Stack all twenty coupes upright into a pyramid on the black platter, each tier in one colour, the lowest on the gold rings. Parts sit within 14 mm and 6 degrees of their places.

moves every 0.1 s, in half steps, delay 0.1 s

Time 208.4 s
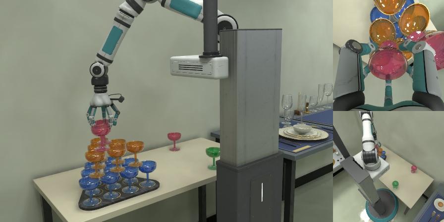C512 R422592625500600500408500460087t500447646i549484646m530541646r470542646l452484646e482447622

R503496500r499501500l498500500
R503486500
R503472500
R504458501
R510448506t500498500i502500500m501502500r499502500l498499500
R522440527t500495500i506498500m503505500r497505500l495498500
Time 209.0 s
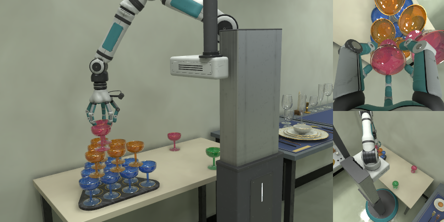C512 R422586626500600500408500460090t500447646i550483646m531543646r469543646l450484646e486441622

R536440550
R551454573i504499500
R561472585
R565496590
R565516590
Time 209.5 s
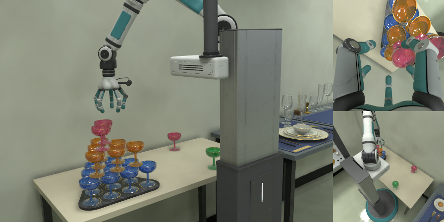C512 R431575640500600500408500460100t500442646i555482646m534547646r466547646l445482646e494432629

R563532589
R563540589
R563544589
R563544586
R563542586
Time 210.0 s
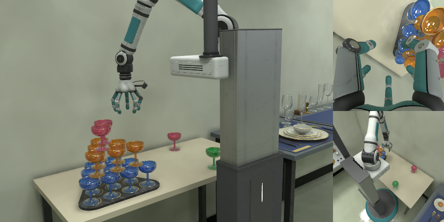C512 R447584664500600500408500460100t500442646i555482646m534547646r466547646l445482646e497434644

R563542586
R560544586
R560546586
R561546585
R561546585
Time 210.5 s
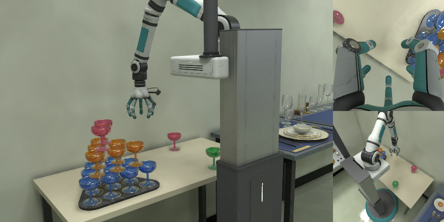C512 R463596688500600500408500460100t500442646i555482646m534547646r466547646l445482646e500442661

R561546585
R562546588
R560546586
R561546585
R561546585
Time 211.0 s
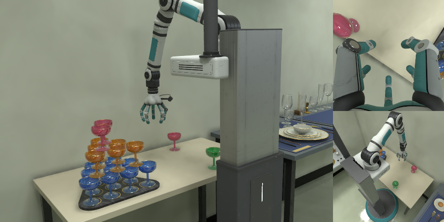C512 R478609711500600500408500460100t500442646i555482646m534547646r466547646l445482646e507454678

R561546585
R561546585
R560550584
R557552581
R554554578
